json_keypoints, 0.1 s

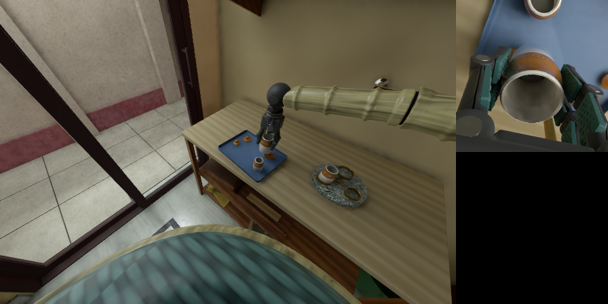R 657 209 113, 0 0 -100, 0 100 0, 60. Camera 115 47 603, 56 40 -72, 59 -81 0
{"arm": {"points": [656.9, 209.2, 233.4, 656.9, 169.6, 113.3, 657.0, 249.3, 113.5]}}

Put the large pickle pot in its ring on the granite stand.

{"arm": {"points": [671.7, 163.5, 249.4, 671.4, 128.4, 129.5, 671.5, 198.3, 129.4]}}
